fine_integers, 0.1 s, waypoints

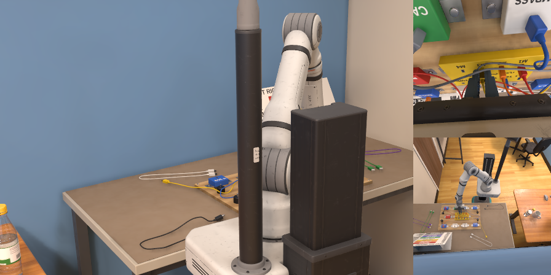R 458 -327 874, 56 5 -83, -7 100 1, 8. Base. Camera -1044 737 1576, 85 -43 -29, -46 -89 -3
45771,-32728,87416,-897,25493,426,835,0,0,0

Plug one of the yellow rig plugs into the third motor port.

45794,-32638,87493,-900,25505,463,2235,-5,-2,8
